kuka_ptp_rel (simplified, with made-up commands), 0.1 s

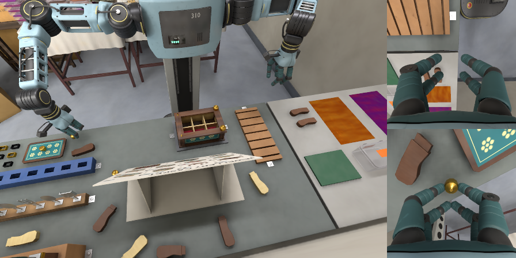R joints 53 103 -76 101 97 -71 122, 308 -531 44, -8 6 -99, -57 -82 0, 20, tips 18 -18 130, 19 18 131, -19 6 128, -19 -8 127. L joints 97 98 -87 138 -83 97 -143, 310 340 181, 1 0 -100, -100 4 -1, 32, tips 19 24 131, 19 -25 132, -19 -23 131, -19 24 131. Torso joints 669. Base. Camera 840 -119 691, -56 11 -82, 20 98 -1

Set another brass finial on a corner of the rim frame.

R: PTP_REL {A1 -0.01, A2 0.03, A3 0.03, A4 0.18, A5 -0.04, A6 0.00, A7 0.16}
R: GRIP(4.9)
L: GRIP(32.6)
